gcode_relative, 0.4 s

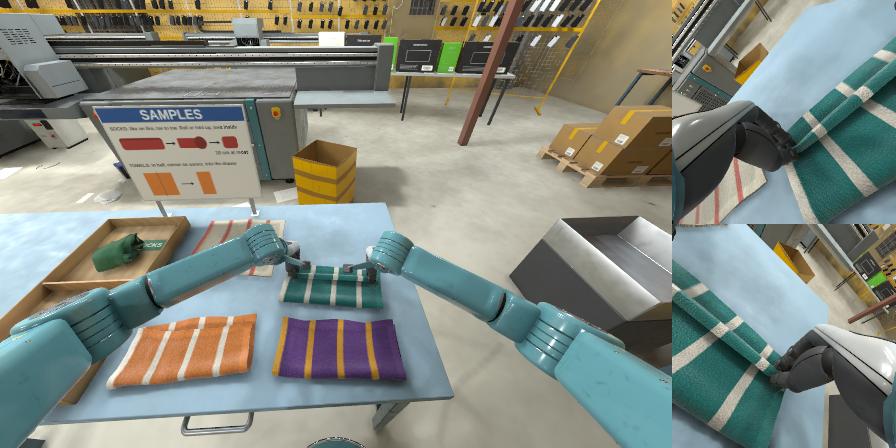R 519 -100 844, -10 1 -99, 99 -8 -10, 0, tips 15 37 125, 22 51 126, 6 50 125. L 539 123 842, -10 0 -99, -99 9 10, 0, tips 17 -37 124, 22 -51 126, 7 -50 125. Base. Head 0 42. Camera 147 0 1383, 74 0 -67, 0 -100 0

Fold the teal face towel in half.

T1 G91 G1 X2.9 Y-0.3 Z0.6 A0.0 B-0.7 C0.0 S7.6
T1 M100 (thumb) -4.3 -49.6 19.3
T1 M100 (index) 2.4 41.8 13.5
T1 M100 (middle) -0.9 29.9 7.5
T2 G91 G1 X3.7 Y-0.2 Z0.6 A0.5 B-0.5 C0.0 S9.9
T2 M100 (thumb) -4.7 45.3 17.9
T2 M100 (index) 3.3 -41.3 13.8
T2 M100 (middle) 0.0 -31.8 8.0
